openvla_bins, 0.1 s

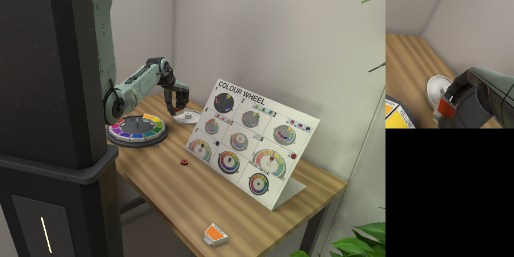R -73 -85 1276, 2 86 51, 54 -44 71, 35, tips 19 28 148, 31 83 150, 8 81 149, -14 52 68. Base. Camera 615, 5 -88 -47

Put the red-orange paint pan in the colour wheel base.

113 127 128 131 107 115 46 128 128 128 128 128 128 128 128 128 128 128 128 128 128 128
